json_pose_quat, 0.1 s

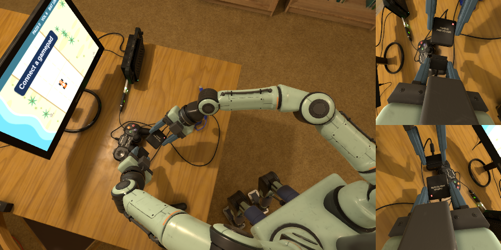R 439 320 114, 12 76 -64, 81 30 50, 53. L 406 411 112, 58 -29 -76, -81 -30 -50, 43. Camera 168 379 893, 31 -20 -93, -50 -87 2
{"right": {"position": [0.439, 0.320, 0.114], "rotation": [0.146, -0.441, -0.792, -0.395], "gripper": 0.053}, "left": {"position": [0.406, 0.411, 0.112], "rotation": [0.071, -0.732, 0.588, -0.337], "gripper": 0.043}}

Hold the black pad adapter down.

{"right": {"position": [0.442, 0.318, 0.113], "rotation": [0.144, -0.457, -0.783, -0.397], "gripper": 0.043}, "left": {"gripper": 0.033}}
